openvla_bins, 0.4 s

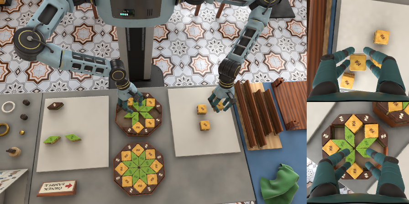R -94 16 1047, 22 64 74, -72 61 -32, 35, tips 19 -26 131, 19 26 131, -19 26 131, -19 -26 131. L 314 24 1065, 3 73 69, -98 16 -13, 18, tips 19 20 129, 19 -15 128, -19 -27 131, -19 27 131. Base. Camera 1808, 6 -41 -91

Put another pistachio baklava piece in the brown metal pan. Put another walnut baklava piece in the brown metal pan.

63 161 109 129 122 115 82 128 128 128 128 128 128 128 128 128 128 128 128 53 132 119 131 113 94 40 128 128 128 128 128 128 128 128 128 128 128 128 128 128 128
